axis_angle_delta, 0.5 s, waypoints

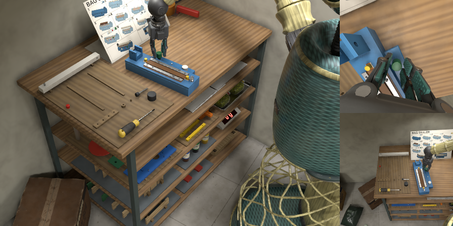R 625 -485 81, 0 -1 -100, -97 -24 0, 31. Base. Camera 601 1131 1276, -1 -71 -70, -100 1 0

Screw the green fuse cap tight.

position: 0.0 0.0 0.0; rotation: -0.23 -0.25 -0.94 0.1; gripper: 1.7
base: 0.0 0.0 0.0
